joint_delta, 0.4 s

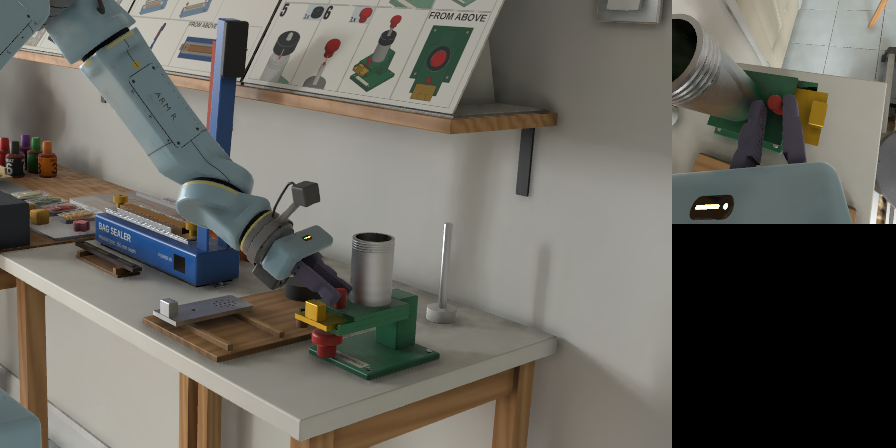R joints -44 58 -40 111 -70 37 -44, 578 -32 94, 31 -81 -50, -94 -35 0, 18. Torso joints 515. Base. Camera -140 -811 425, 66 72 -23, 74 -67 5

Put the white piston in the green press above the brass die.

R483484515451510549434500 B500500500
